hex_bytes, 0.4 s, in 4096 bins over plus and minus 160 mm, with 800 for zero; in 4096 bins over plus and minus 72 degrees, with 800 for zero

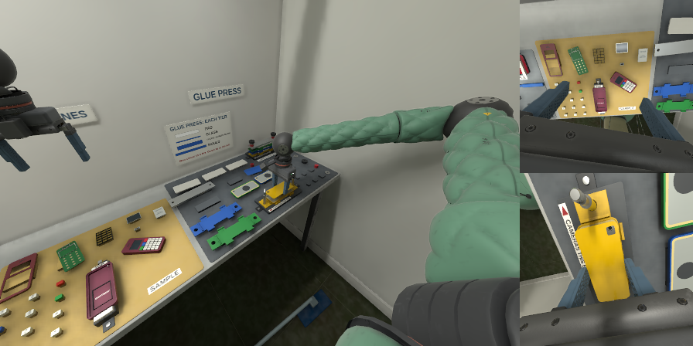R 90 496 578, 0 100 0, -64 0 77, 55. L -511 229 368, 0 100 0, 92 0 38, 110. Base. Camera 551, 0 59 81, 100 0 0

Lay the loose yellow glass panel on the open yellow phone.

8068038B980080080087C7FE7FF7FF800800800000800800800
